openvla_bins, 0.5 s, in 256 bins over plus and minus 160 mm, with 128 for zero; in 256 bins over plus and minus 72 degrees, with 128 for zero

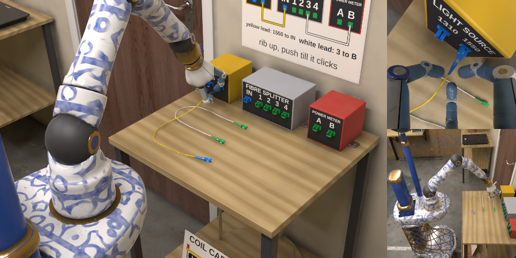R 56 -110 1653, 36 53 77, 79 26 -55, 25, tips 0 -21 133, 17 10 132, -17 10 132. Base. Camera 868, -4 -84 -55

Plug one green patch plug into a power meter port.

122 122 111 129 128 129 44 128 128 128 128 128 128 128 128 128 128 128 128
